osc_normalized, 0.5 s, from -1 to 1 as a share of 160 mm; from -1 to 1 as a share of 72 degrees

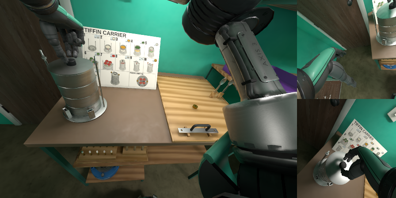R 600 -51 238, -1 1 -100, 87 -49 -1, 32, tips 14 23 124, 24 70 125, 6 71 125, -10 40 59, -22 41 53. L 459 244 246, 0 0 -100, -100 0 0, 96, tips 15 12 123, 21 -106 124, 4 -106 125, -13 -107 122, -28 -104 102. Base. Head -35 29. Camera 185 -52 393, 56 -50 -66, -56 -82 15

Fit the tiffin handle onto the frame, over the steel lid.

[-0.272, -0.275, 0.420, 0.000, 0.000, 0.000, 0.34, 0.000, 0.000, 0.000, 0.000, 0.000, 0.000, 0.000, 0.000, 0.000, 0.000, 0.002, 0.019, 0.004, -0.001, 0.023, 0.000, 0.000, 0.000, 0.000, 0.000, 0.000, -1.00, 0.000, 0.000, 0.000, 0.000, 0.000, 0.000, 0.000, 0.000, 0.000, 0.000, 0.000, 0.000, 0.000, 0.000, 0.000, 0.000, 0.000, 0.000, 0.000, 0.000]
